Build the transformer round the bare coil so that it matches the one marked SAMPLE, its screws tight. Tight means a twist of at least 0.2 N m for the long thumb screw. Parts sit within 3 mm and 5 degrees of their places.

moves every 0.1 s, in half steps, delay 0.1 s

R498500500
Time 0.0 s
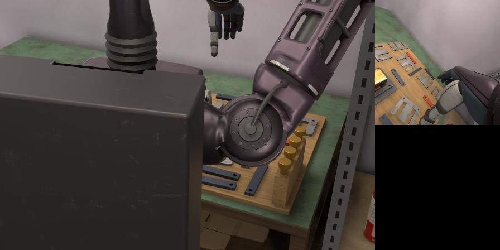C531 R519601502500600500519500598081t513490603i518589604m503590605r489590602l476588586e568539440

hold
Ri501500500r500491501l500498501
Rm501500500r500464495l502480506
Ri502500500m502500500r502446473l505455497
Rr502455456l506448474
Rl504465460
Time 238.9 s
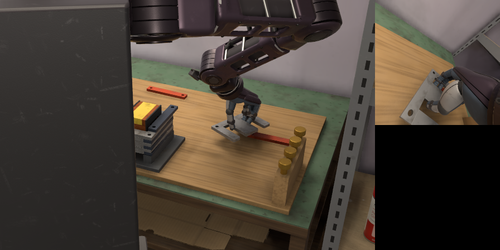C531 R531660520501600500567500574034t513516604i520562606m506562605r492535547l482535543e559575472

R432508464500440500500
R449508473500458500500
R467506482500472502500
R482504491
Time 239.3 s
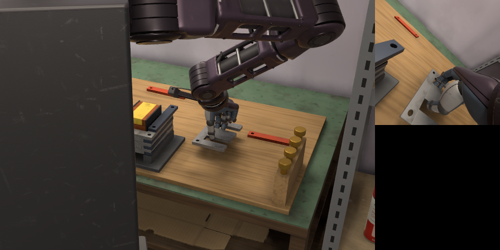C531 R520662514500600500539499592034t513516604i520562606m506562605r492535547l482535543e559576470

R494500496500496500500
hold
hold
hold
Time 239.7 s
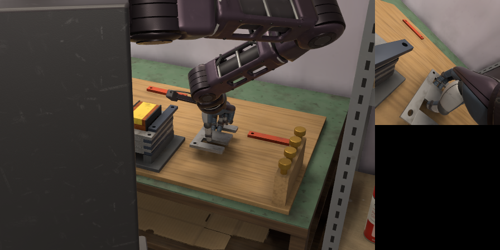C531 R519663514500600500537500593034t513516604i520562606m506562605r492535547l482535543e559577470

R500506500
R502516502498502500500
R500522502
R500522502
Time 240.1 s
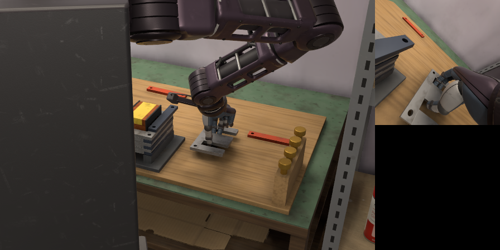C531 R520666514500600499538500593034t513516604i520562606m506562605r492535547l482535543e558578472

R498516500
R498508498
hold
hold
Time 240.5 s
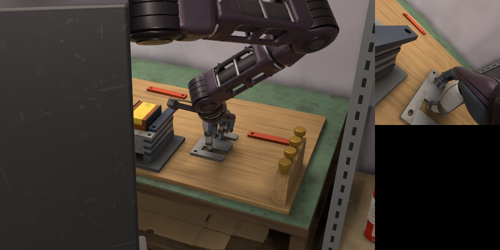C531 R520669515500600500538500592034t513516604i520562606m505562605r492535547l482535543e557580473

hold
R498500498t502520495i499490498m499490497
Rt500501500i500500501m500499500
Rt500498500i500502500m500502500
Rt500496500i500504500m500504500
R500500500t500493499i500508499m500508499r500500501l500500501
Ri500509500m500507500r500498503l500499503
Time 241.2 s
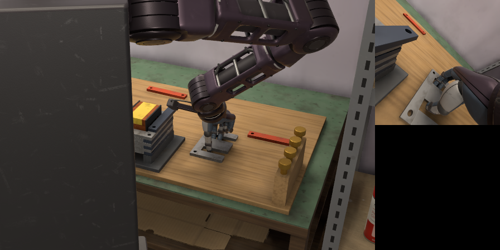C531 R520669514500600500538500593039t513513605i520564606m505564605r492535547l482535543e557580472

Rt500497500i500507499m500502500r500499505
Rt500501501i499500500r500499503l501499505
Ri500497500r500500502
Rt500502500r500500502l501499503
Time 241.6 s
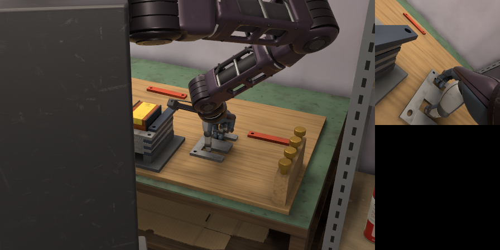C531 R520669514500600500538500592049t512508605i520571605m505569605r492534552l482533547e557580472

hold
Rr500500502l500500501
Rr500500502l500500501
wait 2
R498488500r500500501
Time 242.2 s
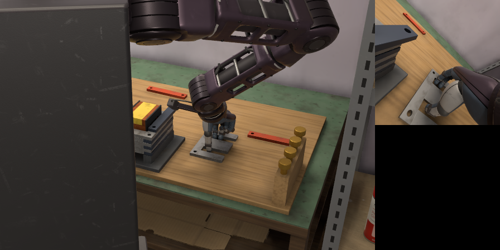C531 R520669514500600499538500592046t512510604i520569605m505568605r492534555l482533550e557580472

R498478500
R498474500
R498476500
R498484500
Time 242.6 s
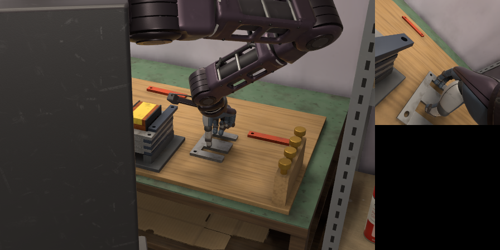C531 R520665514500600500538500592046t512510604i520569605m505568605r492534555l482533550e558578471

hold
hold
hold
R498494498
R498482498e500480498
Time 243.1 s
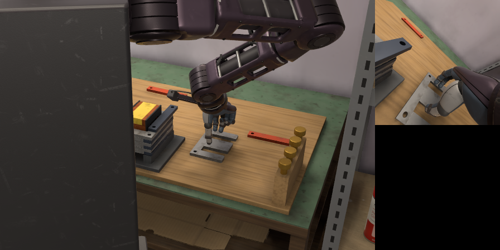C531 R520663514500600499538500593046t512510604i520569605m505568605r492534555l482533550e559577470

R498464500e500462500
R498452500e500450500
R498450500e502450498
R498456500e500454498
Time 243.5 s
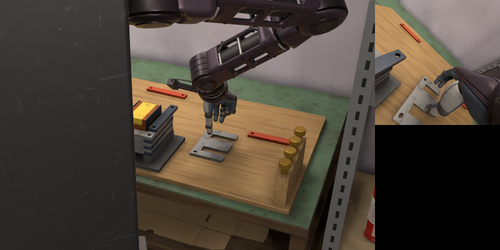C531 R520654514500600499538500593046t512510604i520569605m505568605r492534555l482533550e559568470

R498466500e500464500
R498484498e500482500
Re500494500
hold
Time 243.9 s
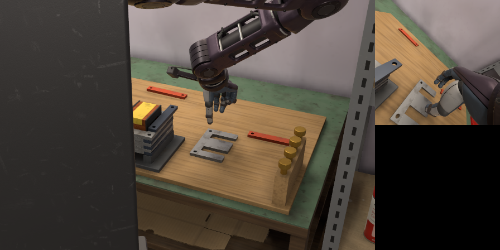C531 R520650514500600499538500593046t512510604i520569605m505568605r492534555l482533550e559563470

hold
R498498500
hold
R498498500498494502500
R498500500494484504500
R498502502490470503500
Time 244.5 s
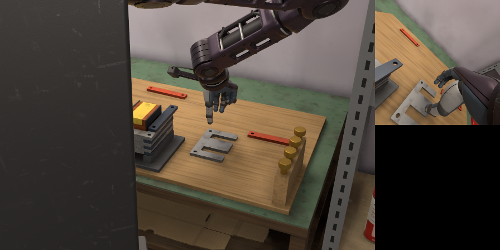C531 R520650514499600497533503594046t512510604i520569605m505568605r492534555l482533550e559562469

R498504502486458505500
R498504502484456503500
R498504502486460501500
R498504502486464501500
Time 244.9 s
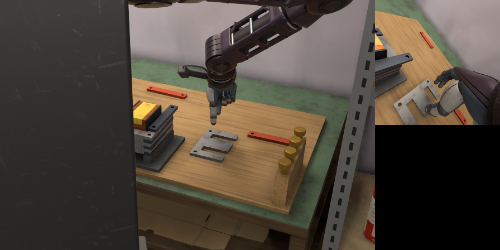C531 R520651514500599486504514599046t512510604i520569605m505568605r492534555l482533550e561559468

R498502502486466501500
R498502502488466499500
R496504500490466497500
R496504500490466497500
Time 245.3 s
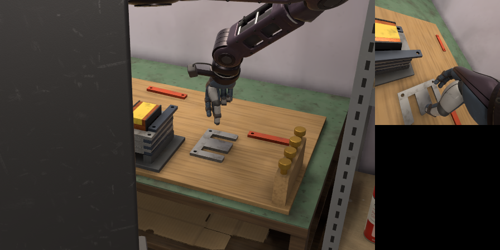C531 R520651515503598479482522596046t512510604i520569605m505568605r492534555l482533550e561558468

R496502500488464497500
R496502502490464495500
R496504502492464496500
R496504500492464496500e493504512
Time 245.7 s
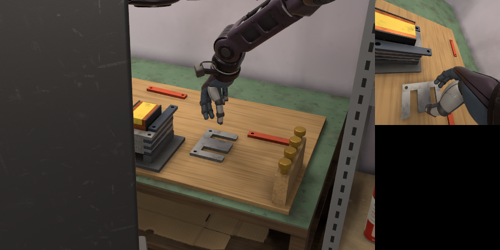C531 R519652515513595473456530585046t512510604i520569605m505568605r492534555l482533550e559557473

R496504500492464496500
R496504498494464494500
R496502500496464494500
R496504498496464496500
